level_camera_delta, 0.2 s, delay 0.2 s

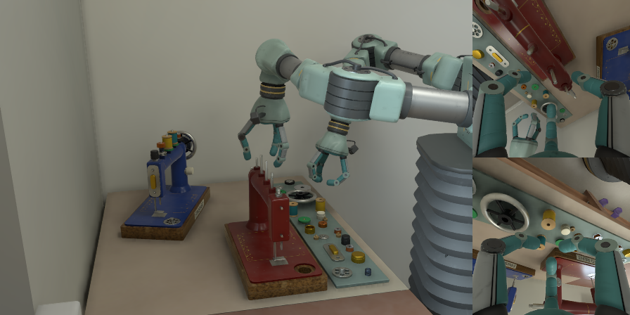R 226 504 1405, -30 94 -16, 11 -13 -98, 31, tips 0 -28 134, 18 11 131, -18 11 131. L 62 365 1232, -11 99 5, -99 -10 -6, 73, tips 0 45 147, 39 -22 146, -39 -22 146. Base. Camera 600, -1 29 96, 100 3 0

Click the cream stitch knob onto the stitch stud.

R498517483511485489503t500503499i503502502m497502502 L494565517502487500501t500500500i501500500m499500500
